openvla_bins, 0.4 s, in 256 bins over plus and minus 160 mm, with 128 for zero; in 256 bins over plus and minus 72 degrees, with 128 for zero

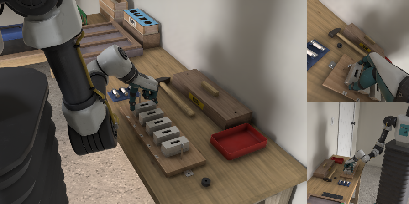R -29 5 1167, 0 83 56, 90 -25 37, 49, tips 15 3 126, 15 89 128, 6 44 64, -10 41 58, -21 41 52. Base. Camera 1504, 1 -83 -55

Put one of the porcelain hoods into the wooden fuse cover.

129 123 124 128 128 128 87 128 135 126 128 121 126 128 128 130 127 129 128 128 128 128 128 128 128
